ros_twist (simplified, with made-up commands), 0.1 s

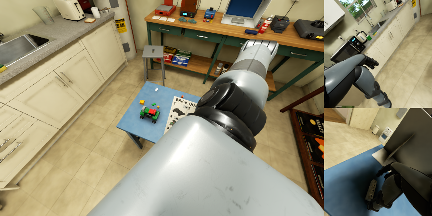R 76 -647 44, 1 0 -100, -51 86 0, 51, tips 16 0 124, 28 91 125, 6 44 74, -13 40 66. L 433 471 413, 1 0 -100, -100 0 -1, 96, tips 17 13 122, 29 -106 123, 6 -107 125, -18 -107 121. Base. Head -46 58. Camera 98 -50 720, 37 -39 -85, -72 -69 0

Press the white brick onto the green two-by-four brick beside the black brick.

right_twist: {linear: {x: -0.007, y: 0.007, z: -0.062}, angular: {x: 0.00, y: 0.00, z: 0.00}}
right_gripper: {position: 0.051}
right_thumb: {thumb_x: 0.000, thumb_y: 0.000, thumb_z: 0.000}
right_index: {index_x: 0.000, index_y: 0.000, index_z: 0.000}
right_middle: {middle_x: 0.000, middle_y: 0.000, middle_z: 0.000}
right_ring: {ring_x: 0.000, ring_y: 0.000, ring_z: 0.000}
left_twist: {linear: {x: 0.000, y: 0.000, z: 0.000}, angular: {x: 0.00, y: 0.00, z: 0.00}}
left_gripper: {position: 0.096}
left_thumb: {thumb_x: 0.000, thumb_y: 0.000, thumb_z: 0.000}
left_index: {index_x: 0.000, index_y: 0.000, index_z: 0.000}
left_middle: {middle_x: 0.000, middle_y: 0.000, middle_z: 0.000}
left_ring: {ring_x: 0.000, ring_y: 0.000, ring_z: 0.000}
cmd_vel: {linear: {x: 0.000, y: 0.000}, angular: {z: 0.00}}
head: {pan: 0.00, tilt: 0.00}
